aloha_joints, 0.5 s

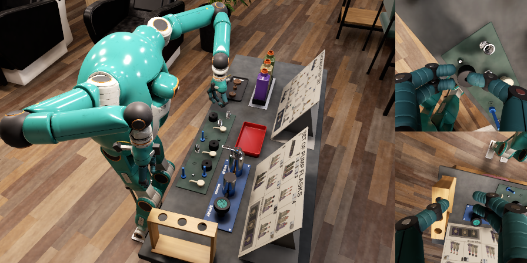R joints 99 121 -78 126 -67 94 102, 269 -434 1092, 0 0 -100, -26 97 0, 36, tips 0 -27 145, 12 26 147, -12 26 147. L joints 76 76 -82 134 -101 73 40, 310 229 875, -1 0 -100, 80 -60 0, 15, tips 0 17 129, 12 -15 130, -12 -15 131. Torso joints 483. Base. Camera 605 -985 1866, -23 69 -69, 95 31 0
[1.329, 1.323, -1.435, 2.346, -1.766, 1.280, 0.694, 0.12, 0.000, 0.017, 0.129, 0.012, -0.015, 0.130, -0.012, -0.015, 0.131, 1.729, 2.111, -1.361, 2.192, -1.172, 1.636, 1.774, 0.29, 0.000, -0.027, 0.145, 0.012, 0.026, 0.147, -0.012, 0.026, 0.147, 0.483, 0.000, 0.000, 0.000]

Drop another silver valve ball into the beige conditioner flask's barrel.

[1.217, 1.248, -1.487, 2.291, -1.925, 1.227, 0.721, 0.11, 0.000, 0.017, 0.129, 0.012, -0.015, 0.130, -0.012, -0.015, 0.130, 1.728, 2.112, -1.361, 2.192, -1.172, 1.636, 1.774, 0.28, 0.000, -0.027, 0.145, 0.012, 0.026, 0.146, -0.012, 0.026, 0.147, 0.483, 0.000, 0.000, 0.000]
